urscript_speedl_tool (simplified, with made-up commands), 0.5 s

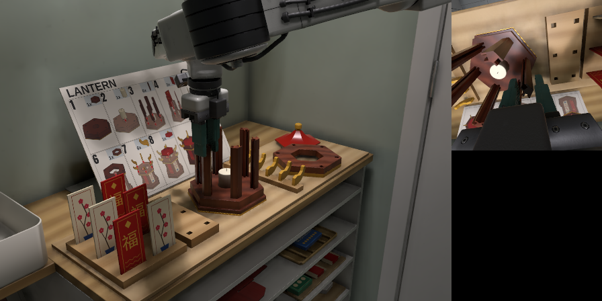R -44 373 930, 0 100 0, -66 0 -75, 27. Base. Camera 527, 0 38 93, 100 1 0

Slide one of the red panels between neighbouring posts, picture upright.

speedl(in_tool([-0.005, 0.105, -0.078, 0.00, 0.01, -0.87]), a=5)
rq_move(168)
set_base([0.000, 0.000, 0.000])
